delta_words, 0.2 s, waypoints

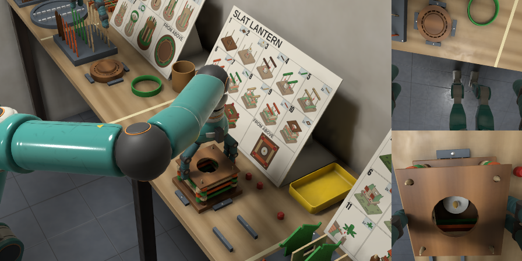R 27 877 931, -2 100 0, 85 2 53, 105, tips 0 -63 145, 12 59 147, -12 58 147. L -284 690 1327, 0 100 0, 63 0 -77, 126, tips 0 75 145, 12 -74 147, -12 -74 147. Base. Camera 953, 0 64 77, 100 0 0

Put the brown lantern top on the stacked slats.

R right 0 tipaway 0 open 2t500498500i500501500m500502500 L right 0
